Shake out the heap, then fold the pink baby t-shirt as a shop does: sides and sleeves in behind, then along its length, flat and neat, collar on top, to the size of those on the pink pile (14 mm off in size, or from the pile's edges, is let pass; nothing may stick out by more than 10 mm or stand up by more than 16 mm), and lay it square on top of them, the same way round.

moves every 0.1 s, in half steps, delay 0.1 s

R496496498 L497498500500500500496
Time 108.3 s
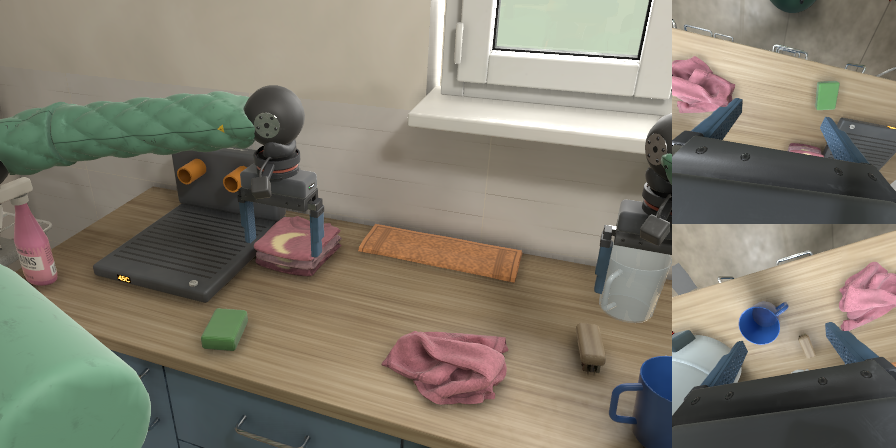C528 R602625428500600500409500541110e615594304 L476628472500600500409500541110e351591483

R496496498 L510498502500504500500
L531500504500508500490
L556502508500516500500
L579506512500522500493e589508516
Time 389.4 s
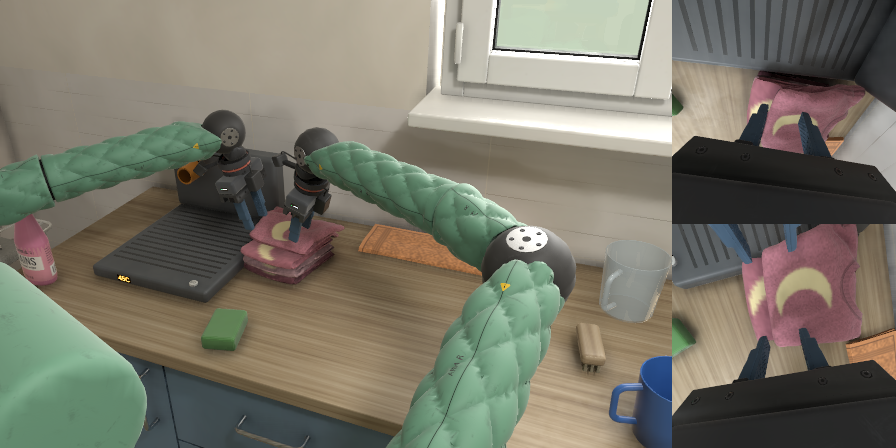C528 R477661542479594526545486588042e559610422 L453661556522597507546484587043e333618486

R492522486498508504500 L496522493503508500500e507510505
R496522490499506501500 L497522494501508501500e511512506
R500524494499504501500 L499522496
R499524496 L500526497500502500500
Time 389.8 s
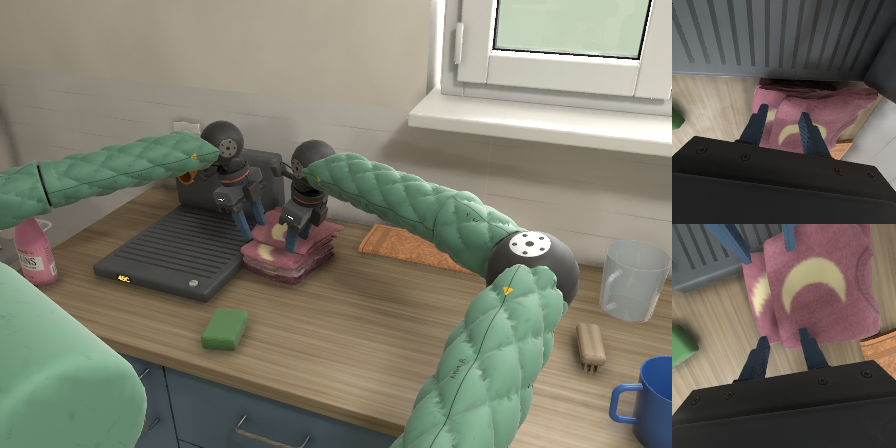C528 R475666540478594526550488586042e560611421 L452666555522597507551483584043e331620485

R500520497 L501520499
R500514497 L502514496
R502506496 L502506496
hold
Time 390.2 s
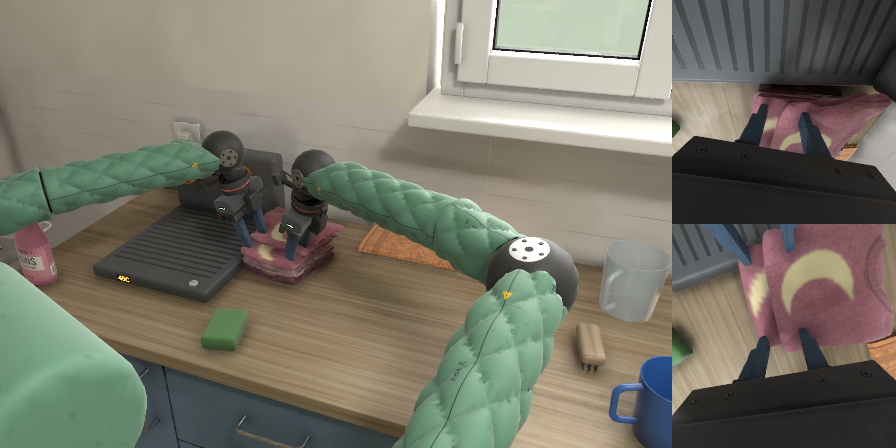C528 R475671540478594526551488585042e560614422 L452671555522597507551482584044e331622486

hold
L500498497
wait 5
R501500499501500499497 L501498499500500500496
R504500502501500499490 L504498502501500499489
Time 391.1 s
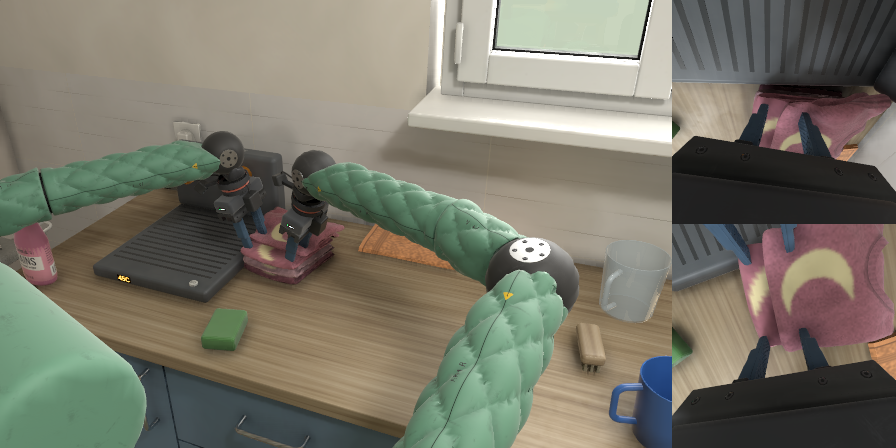C528 R475671540478594526551488585042e560614422 L452671555522597507551482584044e331622486

R504500504 L506500503503500500500
R504502504503500500494e488512511 L506500503504500499491
R504500504504500499500e488504508 L506498503504500499500
R504500502506500497495e491510508 L504498504506500497494
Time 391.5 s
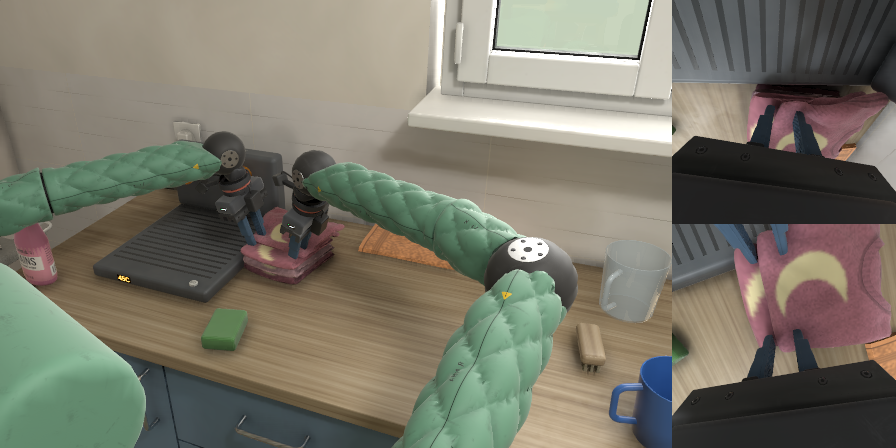C528 R476671541479594527551487585026e560614422 L453671556523597508551481584027e331623486

R503502503506500497500e491514508 L504500504506500497500
R504502504506500497490 L504500502506500497492
R504502504507500496490 L506498503507500496500
R506502503507500496493 L504500504507500496493
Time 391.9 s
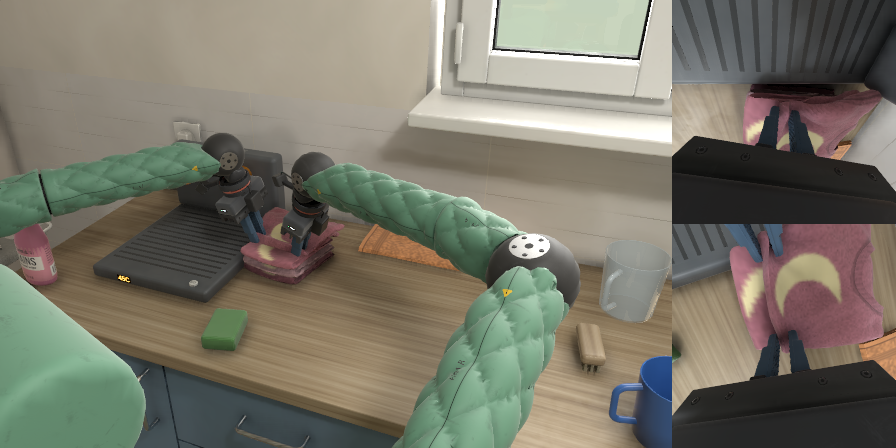C528 R477670542481593532550482584013e560612421 L453671557525596513551476583015e330623486

R506502503509500498500 L504500504506500497500
R505502506507500499500 L506500503506500497495
R505500506504500499500 L506500503506500497500
R504502504503500497500 L503504503504500499500
